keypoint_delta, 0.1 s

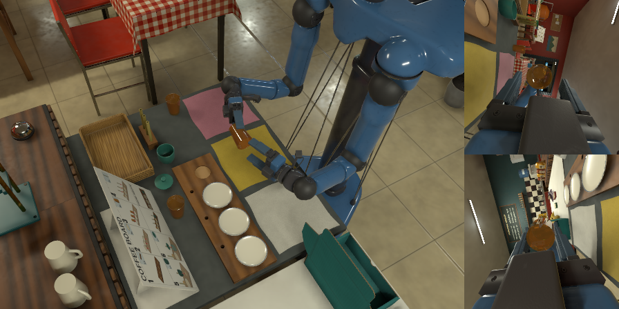R 58 1131 936, 14 3 -99, -1 100 3, 52. L 102 1129 850, -74 0 67, 0 -100 0, 78. Base. Camera 2130, 2 81 59, 100 -3 0

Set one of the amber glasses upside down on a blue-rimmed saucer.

R490490495501531495494520508 L507499496 B500500500
